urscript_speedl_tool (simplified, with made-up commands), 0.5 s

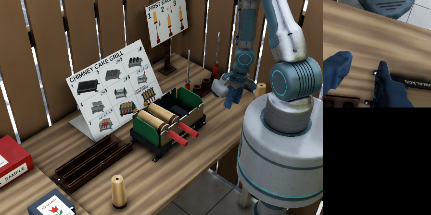R 278 1184 1410, -17 98 -4, -70 -15 -70, 40. Base. Camera 1325, 0 65 76, 100 0 0

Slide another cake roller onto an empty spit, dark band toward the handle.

speedl(in_tool([0.015, -0.154, -0.059, 0.36, 0.29, 0.07]), a=5)
rq_move(143)
set_base([0.000, 0.000, 0.000])
